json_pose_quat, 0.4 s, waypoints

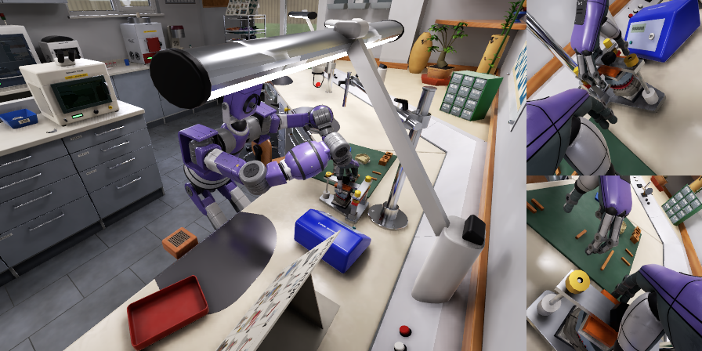R 614 69 107, 20 -7 -98, 1 100 -7, 82, tips 15 -2 124, 24 95 125, 6 96 125, -10 40 66. L 485 187 93, 0 0 -100, -92 38 0, 82, tips 15 2 124, 24 -95 126, 7 -95 125, -10 -40 67. Base. Camera 889 -763 690, -54 64 -54, 78 63 -2
{"right": {"position": [0.614, 0.069, 0.107], "rotation": [0.100, 0.003, 0.994, -0.033], "gripper": 0.082, "thumb": [0.015, -0.002, 0.124], "index": [0.024, 0.095, 0.125], "middle": [0.006, 0.096, 0.125], "ring": [-0.010, 0.040, 0.066]}, "left": {"position": [0.485, 0.187, 0.093], "rotation": [0.000, -0.555, 0.832, 0.001], "gripper": 0.082, "thumb": [0.015, 0.002, 0.124], "index": [0.024, -0.095, 0.126], "middle": [0.007, -0.095, 0.125], "ring": [-0.010, -0.040, 0.067]}, "base": [0.000, 0.000, 0.000]}

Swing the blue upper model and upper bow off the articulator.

{"right": {"position": [0.617, 0.067, 0.102], "rotation": [0.123, 0.001, 0.992, -0.009], "thumb": [0.015, -0.001, 0.124], "middle": [0.006, 0.097, 0.125]}, "left": {"gripper": 0.081, "thumb": [0.015, 0.001, 0.124]}}
